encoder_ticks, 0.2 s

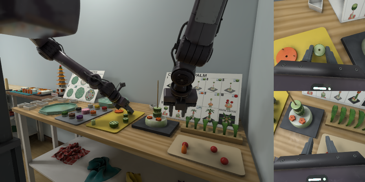R joints -15 99 -56 116 17 -12 -101, 330 -401 902, 56 13 -82, 23 -97 0, 36. L joints 51 10 -108 67 1 -35 -94, 525 -97 820, 61 -36 -71, -50 -87 1, 35. Torso joints 871. Base. Camera -249 -471 1095, 91 38 -18, 39 -92 0
1879,3171,1409,3369,2237,1913,893,36,2623,2160,822,2814,2057,1650,980,35,871,0,0,2048

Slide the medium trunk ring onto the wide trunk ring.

1879,3172,1409,3369,2237,1913,893,36,2652,2183,840,2889,2016,1623,978,32,871,0,0,2048
